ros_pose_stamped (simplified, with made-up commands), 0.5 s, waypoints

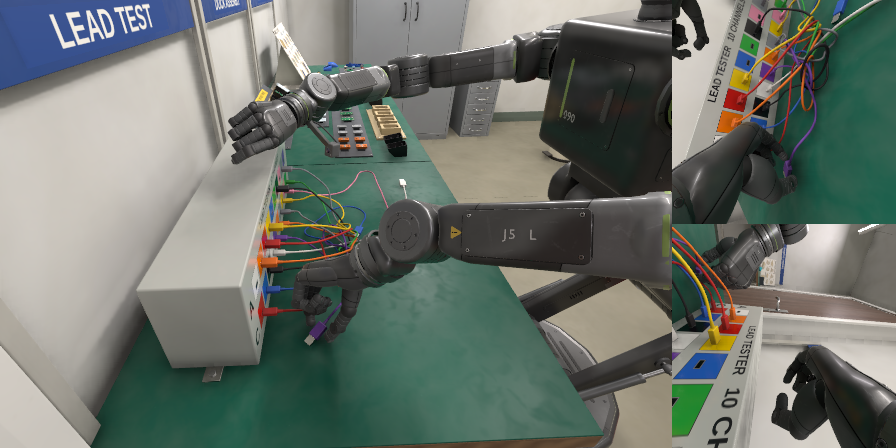R 728 84 194, 84 33 -42, -17 91 37, 6, tips 17 32 106, 18 62 108, 6 43 74, -10 40 66, -21 39 59. L 588 279 18, 28 27 -92, -69 72 0, 13, tips 15 -27 124, 15 -66 125, 6 -43 74, -10 -40 66, -21 -39 60. Base. Camera 572 622 431, -2 -83 -56, -100 4 -2
right_pose: {position: {x: 0.7279, y: 0.0839, z: 0.1943}, orientation: {x: 0.020, y: 0.843, z: 0.210, w: 0.494}}
right_gripper: {position: 0.0063}
right_thumb: {thumb_x: 0.0172, thumb_y: 0.0315, thumb_z: 0.1064}
right_index: {index_x: 0.0178, index_y: 0.0623, index_z: 0.1078}
right_middle: {middle_x: 0.0060, middle_y: 0.0433, middle_z: 0.0739}
right_ring: {ring_x: -0.0096, ring_y: 0.0402, ring_z: 0.0662}
right_little: {little_x: -0.0214, little_y: 0.0387, little_z: 0.0593}
left_pose: {position: {x: 0.5879, y: 0.2789, z: 0.0179}, orientation: {x: -0.364, y: 0.909, z: 0.076, w: 0.187}}
left_gripper: {position: 0.0126}
left_thumb: {thumb_x: 0.0150, thumb_y: -0.0271, thumb_z: 0.1245}
left_index: {index_x: 0.0148, index_y: -0.0661, index_z: 0.1253}
left_middle: {middle_x: 0.0065, middle_y: -0.0432, middle_z: 0.0741}
left_ring: {ring_x: -0.0100, ring_y: -0.0400, ring_z: 0.0663}
left_little: {little_x: -0.0208, little_y: -0.0393, little_z: 0.0597}
base: {forward: 0.0000, left: 0.0000, turn_left: 0.000}

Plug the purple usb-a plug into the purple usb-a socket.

right_pose: {position: {x: 0.7276, y: 0.0839, z: 0.1943}, orientation: {x: 0.020, y: 0.843, z: 0.211, w: 0.494}}
right_gripper: {position: 0.0061}
right_thumb: {thumb_x: 0.0174, thumb_y: 0.0309, thumb_z: 0.1065}
right_index: {index_x: 0.0179, index_y: 0.0625, index_z: 0.1075}
right_middle: {middle_x: 0.0057, middle_y: 0.0433, middle_z: 0.0735}
right_ring: {ring_x: -0.0096, ring_y: 0.0403, ring_z: 0.0663}
right_little: {little_x: -0.0209, little_y: 0.0388, little_z: 0.0589}
left_pose: {position: {x: 0.5881, y: 0.2790, z: 0.0180}, orientation: {x: -0.365, y: 0.909, z: 0.076, w: 0.187}}
left_gripper: {position: 0.0006}
left_thumb: {thumb_x: 0.0152, thumb_y: -0.0331, thumb_z: 0.1246}
left_index: {index_x: 0.0158, index_y: -0.0607, index_z: 0.1255}
left_middle: {middle_x: 0.0066, middle_y: -0.0433, middle_z: 0.0738}
left_ring: {ring_x: -0.0098, ring_y: -0.0401, ring_z: 0.0668}
left_little: {little_x: -0.0212, little_y: -0.0393, little_z: 0.0598}
